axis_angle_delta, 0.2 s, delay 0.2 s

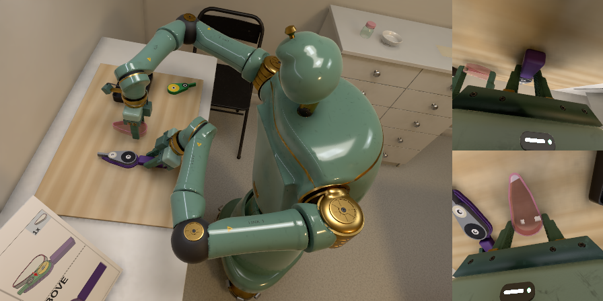R 535 -207 34, 0 0 -100, -26 -97 1, 57. L 506 -83 28, 65 -16 -74, 25 97 0, 27. Base. Camera 499 437 791, -24 -56 -79, -97 20 16

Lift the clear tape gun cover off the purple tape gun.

right position: -0.1 -0.1 -0.4; rotation: 0.03 -0.99 -0.13 0.1; gripper: 4.7
left position: 0.0 0.0 0.0; rotation: 0.56 -0.83 0.07 0.1; gripper: 0.0
base: 0.0 0.0 0.0
